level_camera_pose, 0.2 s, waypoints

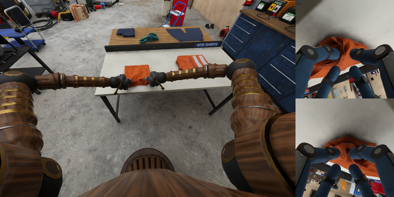R 29 693 709, -25 71 66, -96 -23 -12, 32, tips 0 -26 178, 25 0 179, 0 25 178, -25 0 179. L -207 696 679, 9 71 70, -96 24 -12, 34, tips 0 27 179, 27 0 179, 0 -27 179, -27 0 179. Base. Head -5 55. Camera 760, 0 82 57, 100 0 0
R507673427475571566404477488032t500500500i500500500m500500500r500500500 L448674420509571570404524488034t500500500i500500500m500500500r500500500 B500500500 E500500

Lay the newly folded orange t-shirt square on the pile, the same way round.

R508672426475571565403477488035t500499500i502500501m500502500r499500501 L448672418508572569403522488034 E499500
